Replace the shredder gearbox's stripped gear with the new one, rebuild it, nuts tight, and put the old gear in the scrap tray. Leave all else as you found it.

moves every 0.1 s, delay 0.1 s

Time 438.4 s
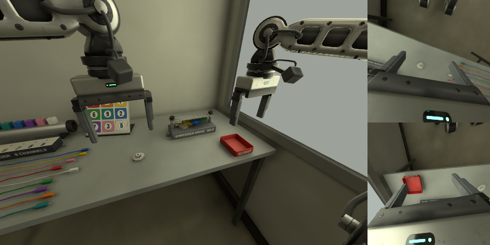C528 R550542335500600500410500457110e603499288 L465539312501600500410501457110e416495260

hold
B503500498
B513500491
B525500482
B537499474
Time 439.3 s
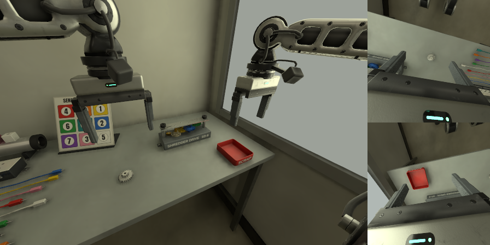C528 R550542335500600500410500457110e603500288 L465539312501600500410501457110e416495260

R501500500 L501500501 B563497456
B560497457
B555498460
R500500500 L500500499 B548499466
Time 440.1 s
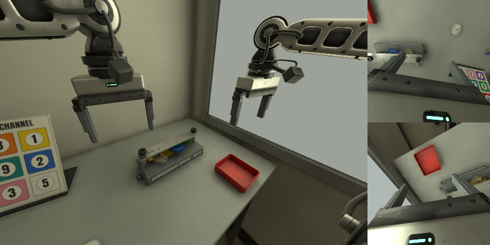C528 R550542335500600500410500457110e603499288 L465539312501600499410500457110e416495260

R499499499
hold
hold
hold
hold
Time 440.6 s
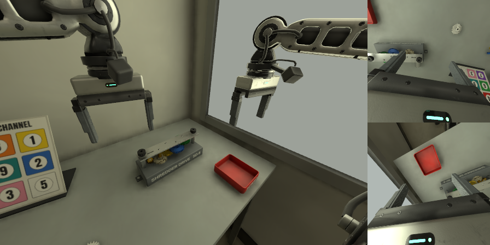C528 R550542336500600500410500457110e603499288 L465539312501600500410501457110e416495260

hold
R500500500500501500500
R501500500499503501500
R502501499499505502500
R502502499499507502500
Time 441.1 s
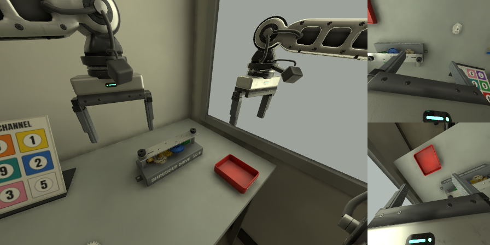C528 R550542335498600499408498461110e604500288 L465539312501600500410501457110e416495260

R502502498498509502500
R503502498497512503500
R504502498497514504500
R503503497496516504500
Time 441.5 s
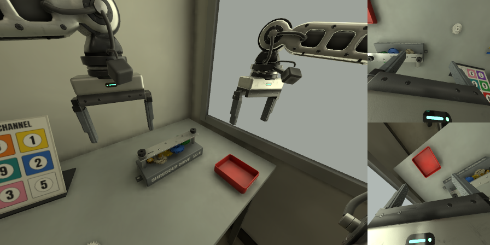C528 R551543335494600496403493478110e606503287 L465539312501600500410501457110e416495260

R503503497495518504500
R503504497494519504500e505505496
R503504496493521505500
R502504496492522505500
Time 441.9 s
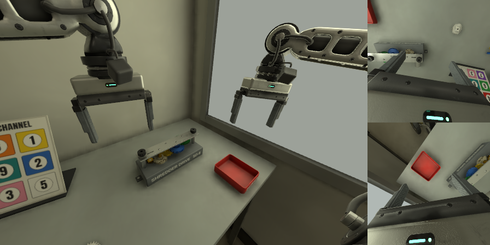C528 R553545333485598491401485508110e608506286 L465539312501600500410501457110e416495260

R502505496491523505500
R501506496490525505500
R500506495488526505500
R498505495486526505500
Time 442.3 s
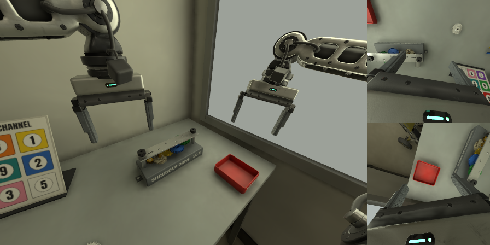C528 R553547331472595484413482546110e611512284 L465539312501600500410501457110e416495260

R497505495485527505500
R496505495483527504500e505516500
R495506495481527503500e505519501
R493505495479527503500e504520502
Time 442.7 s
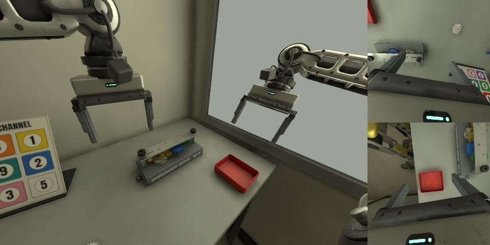C528 R551549329459588476436491576110e613517284 L465539312501600500410501457110e416495260

R491504495477526502500e502518504
R490504495476525501500e501519505
R488504495474525500500e500519506
R487502495473523499500e500520506
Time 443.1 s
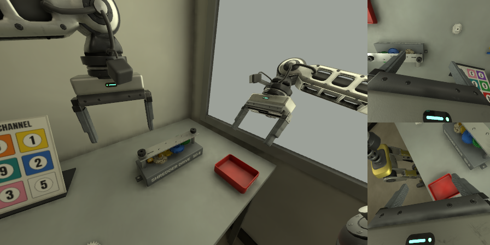C528 R547551327443574465475525593110e614527286 L465539312501600500410501457110e416495260

R486501495471521497500e497520509
R484500495470520496500e496518511
R483500495469519495500e495517510
R482498495468517493500e494517512
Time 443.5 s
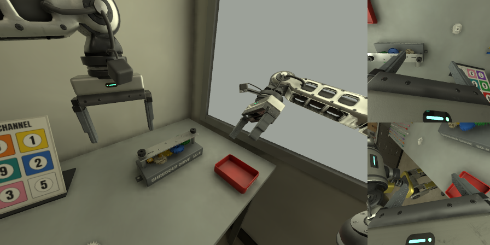C528 R540551325434559453504565576110e613535290 L465539312501600500410501457110e416495260

R481497495467514491500e492516514
R481496495468512489500e491513514
R481496496469511487500e489512515
R481497497470510485500e488510515
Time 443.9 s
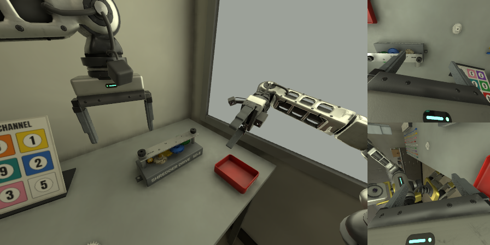C528 R531550323431543441528590534110e608542296 L465539312501600500410501457110e416495260

R480500498471509482500e487506516
R480503501475508478500e485505517
R481505503479508475500e483502519
R482508505482509473500e483498518
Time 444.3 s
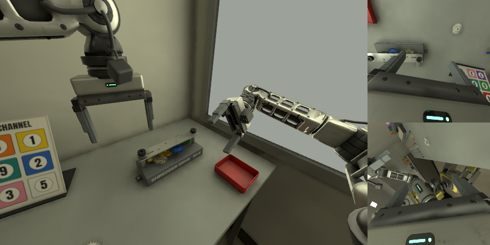C528 R523551323436540434557582494110e602544304 L465539312501600500410501457110e416495260

R482509507485511471500e483496517
R482509508488512470500e482493517
R483508508490512470500e482490516
R485507508492513470500e482488515
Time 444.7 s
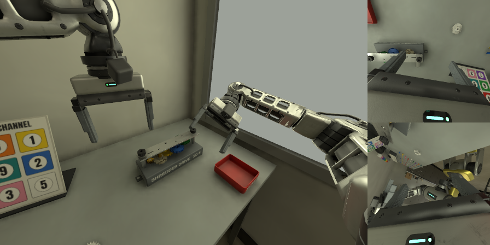C528 R515554326446553435583546468110e594541312 L465538312501600500410501457110e416495260

R486506508494515471500e482487514
R487505509495516472500e484485512
R489503510497516473500e484482510 Le500500499
R491502511499517474500e484481509
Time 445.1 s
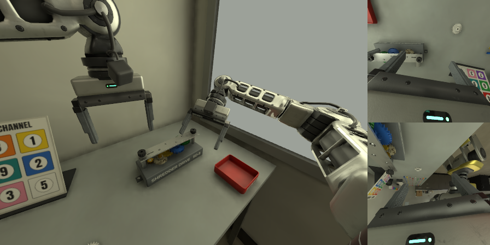C528 R509557330457568441584506446110e587535317 L465539312501600500410501457110e416495260

R493501512500518475500e485480507
R495500513502519477500e487480505
R497499515505519478500e489481503
R500498517507520479500e489479502
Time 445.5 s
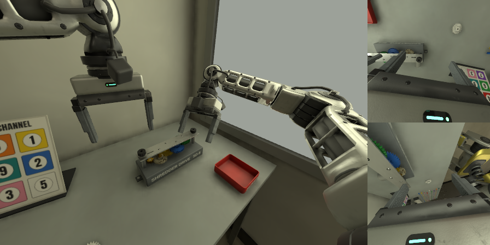C528 R507557336470583453563481425110e581526320 L465538312501600500410501457110e416495260

R502496520508520480500e489479501
R504494522510520483500e490479500
R506493522511519485500e493480498
R507492521511517487500e494482497
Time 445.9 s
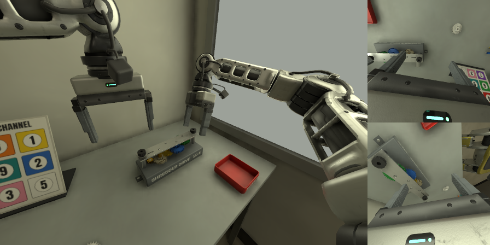C528 R509554345483595473531479407110e576517320 L465539312501600500410501457110e416495260

R507491519511516488500e494483497
R508490517510515490500e495485497
R507490515509513492500e496487497
R507491513508511494500e497489497
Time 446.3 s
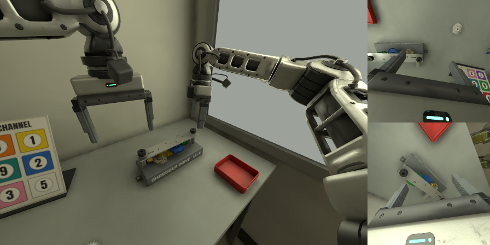C528 R512550353494599490507491401110e574510318 L465539312501600500410501457110e416495260

R506491511507509495500e497490497
R505493509506507496500e498492497
R503495506504505497500
R502497503502503499500
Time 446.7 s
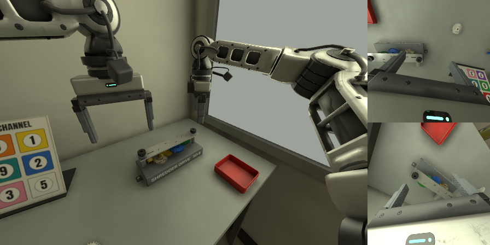C528 R515547357499600499496499400110e573507317 L465539312501600500410501457110e416495260

hold
hold
hold
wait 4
R497500508500502499460 L499503507500506500460
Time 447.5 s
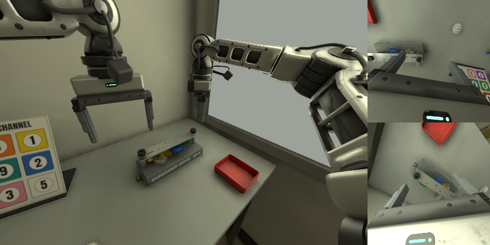C528 R515547357500600500494500400110e573506317 L465539312501600500410501457110e416495260

R494501517500504499460 L498506516500513501460
R490506527500506500460 L496511528500522501460
R489511531501508500466 L494515537500530500469
R492516523501506500500 L494522539500531500500
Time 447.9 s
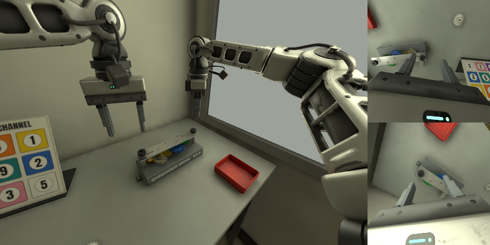C528 R512548366500600500487500401050e564507321 L464542321500600500402500481047e421501267

R496517511 L495526534500527500500
R500511503 L497523521500517501500
R500505501500500500500 L499518508501508501500
L500511502
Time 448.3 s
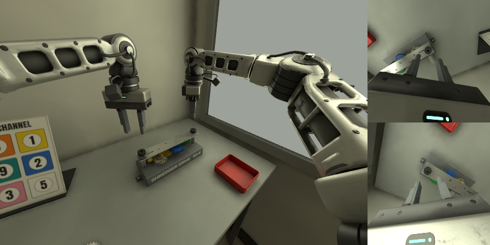C528 R510554370500600500483500401040e562509322 L462552333500600499401500514041e426508272

hold
L499501500
R500500499
L500501500
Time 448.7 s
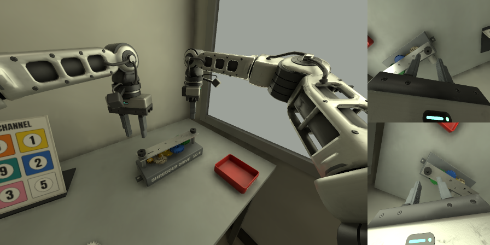C528 R510554370500600500483500401040e562509322 L462554333500600500401500515041e425509272

hold
hold
hold
R501510501500504500500 L500506501500504499500
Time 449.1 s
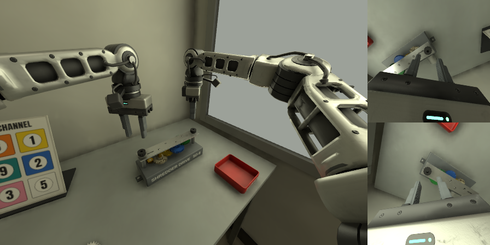C528 R510554370500600500483500401040e563509322 L462554333500600500401500515041e425509272

R502522501500508500500 L501514502499508499500
R502535502500511500500 L501522503499512500500
R502541502500512500500 L502527502500514500500
R501535501500508500500 L501531502500513500500
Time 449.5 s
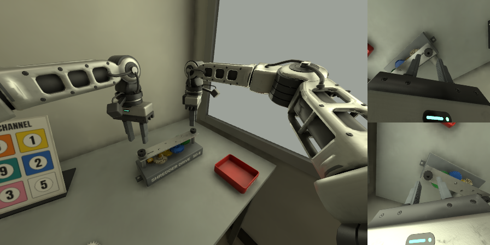C528 R511568371501600500469500405040e565515323 L463563334500600500405500531041e424514274

R501523500 L500531502500510500500
R500512500 L501524501500506500500
R500505500 L501516500
L500509500
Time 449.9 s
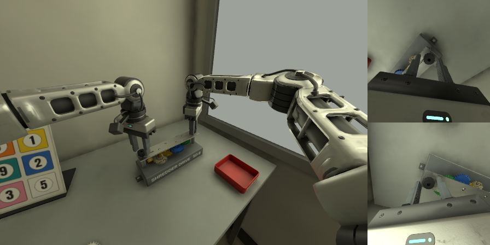C528 R511574371500600500466500406040e565517324 L463574335500600499409501540041e423519275

R500501500
L500501500
hold
hold
hold
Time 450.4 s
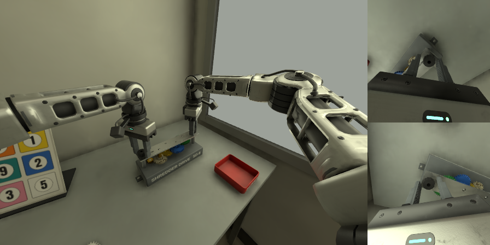C528 R511575371500600500466500406040e565517324 L463575335500600499408500540041e423520275

hold
R500500500500499500460 L499500500500498500460
R501500500500493500500 L499500499500493500500
R501500500500473500500 L499500499501473500500e498495498
R501500500500453501500 L500500499500452500500
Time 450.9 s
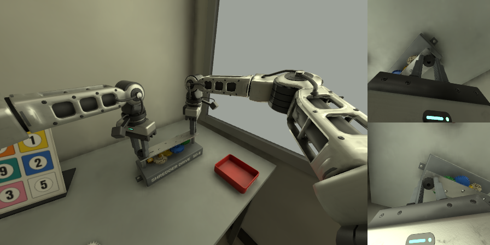C528 R511575371500600500484500401026e566518324 L463575335500600500403500523026e423519274

R501500500500444501500e502501500 L500500499500442500500
R501500500500442500500 L500500499500440500500
R501500500500441500500 L500500499500440500500
R501500500500441500500 L500500499500441500500e502491498
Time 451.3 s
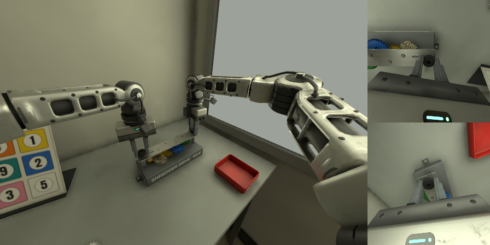C528 R511575371500600500565500424026e566519324 L463575335500600500420500440026e423517274

R501500501500442500500 L500500499501441500500
R500500501500442500500 L500500499501440500500
R500500501500442500500 L500500499501440500500
R500500501500441500500 L501500500501441500500
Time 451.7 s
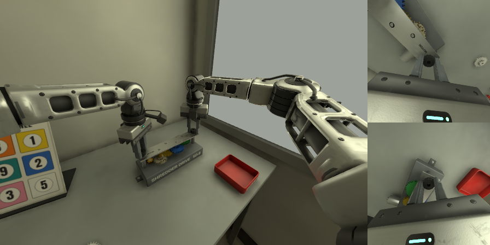C528 R511575371500600500600500501026e566521324 L463575334500600500497500400026e424514274

R500500501500441500500 L501500500501441500500e504490497
R500500501500442500500e499500500 L501500500501441500500
R500500501500442500500 L500500500501441500500
R500500500500441500500 L500500500501441500500
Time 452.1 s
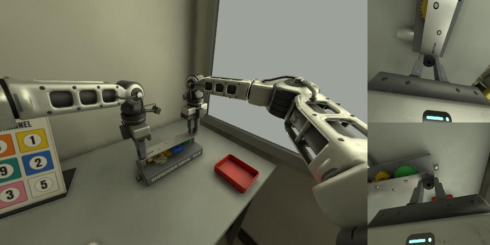C528 R512575371500600500563500578026e566522324 L463575334500600500575500434026e426510273

R500500500500441500500 L500500500501441501500
R500500500500441500500 L500500500501440501500
R500500500500442500500 L500500500501440501500e508489498
R499500500500442500500 L499500500501441501500
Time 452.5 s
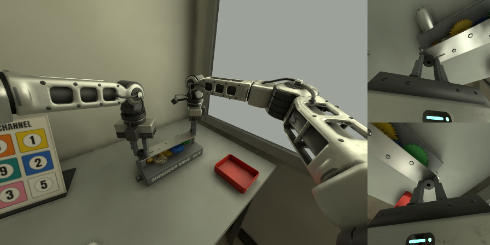C528 R512575371500600500480500598026e567523325 L463575334501600500598500518026e429507272

R500500500500441500500 L499500500501441501500
R500500500500441500500e500499500 L499500500500441501500
R500500500500442500500 L499500500500441501500e506496500
R500500500499442500500 L499501500500441501500
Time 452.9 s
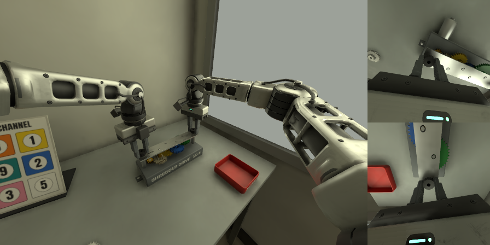C528 R512575371500600500412500547026e567523325 L463574334500600500548500588026e431504271

R500500500499441500500 L499501500500441501500e501500500
R500500499500441500500 L499501500500441501500
R500500499500441500500 L498501499500440500500
R500500499500446500500 L498501499500445500500
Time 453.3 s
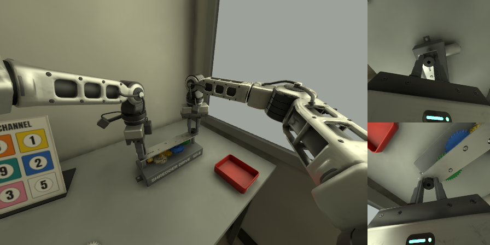C528 R511575371500600500408500462026e567525325 L463575335501600500462500592026e433502271

R500500500500466500500 L498501499500466501500
L499501499500487501500
R501500500500498500500
hold
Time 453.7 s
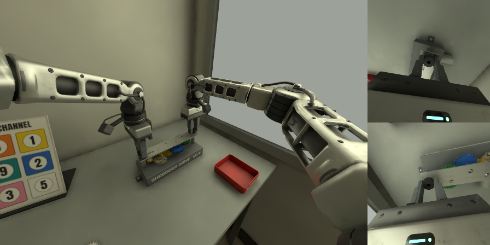C528 R511575371500600500423500436026e567525325 L463575335501600500435500576026e434501271

hold
R500500500500502500510 L498501499500503501510
R500500500500508500500 L499501499500508501500
R500500499500527500500 L499500499500527500500
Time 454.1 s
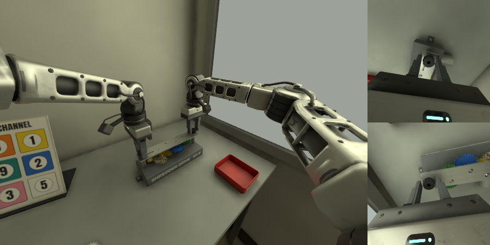C528 R512575371500600500420500440036e567525325 L463575334500600500439500579036e434501271

R500500500500547500500 L500500500499547500500
R500500500500557500500e500495499 L500500500500556500500
R500500500500559500500 L500500500500557500500
R500499500500559500500 L500499500500557500500
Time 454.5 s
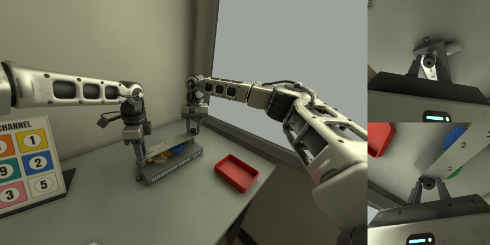C528 R512575371500600500401500514036e567524325 L463575334500600500512500599036e430504272

R500500500500559500500 L500500501500557500500
R500500500500559500500 L500500501500557500500
R499500500500559500500 L500500500500558500500
R500500500500559500500e500495499 L500500500500558500500
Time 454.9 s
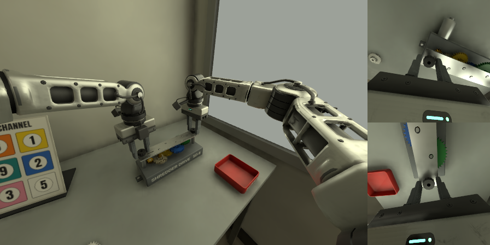C528 R512574371501600500448500586036e566524325 L463574334500600500583500555036e427508273

R500500500500559500500 L500501500500557501500
R500500500500559500500 L500500500500557501500
R500500500500559500500 L500500500499557500500e498505501
R500500500501559500500 L500500500499558500500
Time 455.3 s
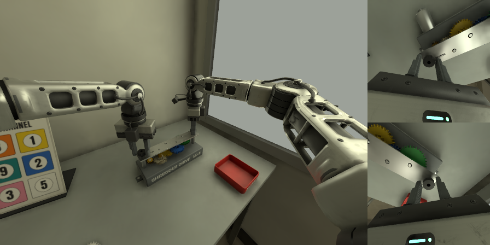C528 R512575371500600499534500594036e566522325 L463575334499600500596501473036e425511273

R500500500501559500500 L501500500500558500500
R500500500500559500500e500495499 L500500500500557500500
R500500500500559500500 L500500500499557500500
R500500500500559500500 L500500500499557500500
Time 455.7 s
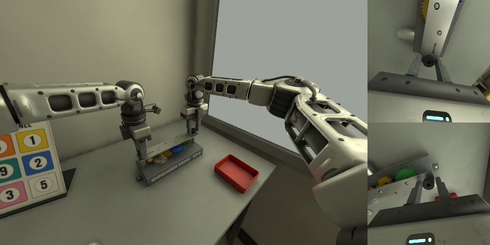C528 R512575371500600500594500533036e566521324 L463575334500600500541500409036e424514274

R500500500500559500500 L500500500500558500500
R500500500500559500500 L500500500500558500500
R500500500500559500500 L501500500499557500500
R500500500500559500500e499495499 L500500500499557500500
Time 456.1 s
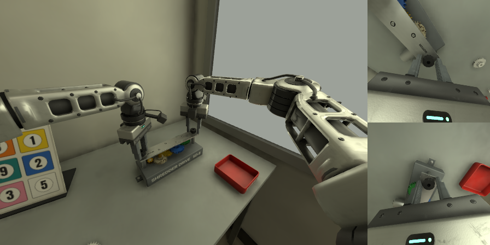C528 R512575371500600500585500447036e566520324 L463575334500600500457500410036e423518274

R500500500500559500500 L500501500500558500500
R500499500500559500500 L500500500500557500500
R500500500500559500500 L500500500500557500500e500501501
R500500500500559500500 L500500500500558500500
